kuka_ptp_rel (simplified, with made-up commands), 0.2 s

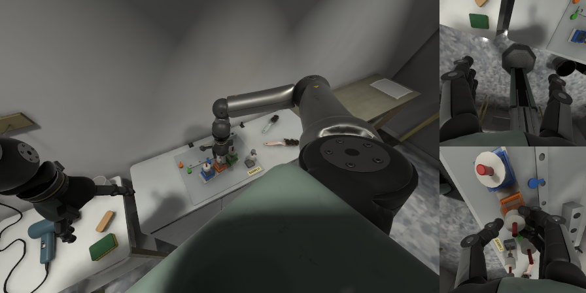R joints 68 60 -92 107 -72 -18 156, 445 -322 123, 3 -1 -100, 93 -37 3, 37, tips 0 -26 146, 23 18 145, 0 29 147, -23 18 145. L joints 122 33 -107 131 -73 20 -83, 391 124 381, 0 0 -100, 0 -100 0, 126, tips 0 76 145, 23 -74 147, 0 -74 147, -23 -74 147. Torso joints 883. Base. Head -39 53. Camera 113 -48 801, 46 -38 -80, -63 -78 0

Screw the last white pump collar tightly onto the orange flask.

R: PTP_REL {A1 1.36, A2 0.37, A3 -1.85, A4 -0.01, A5 1.25, A6 0.95, A7 -17.90}
R: GRIP(52.4)
R: SET_thumb({thumb_x 0.0, thumb_y -4.4, thumb_z -0.9})
R: SET_index({index_x 0.0, index_y 7.5, index_z 0.5})
R: SET_middle({middle_x 0.0, middle_y 4.0, middle_z -1.0})
R: SET_ring({ring_x 0.0, ring_y 7.6, ring_z 0.6})
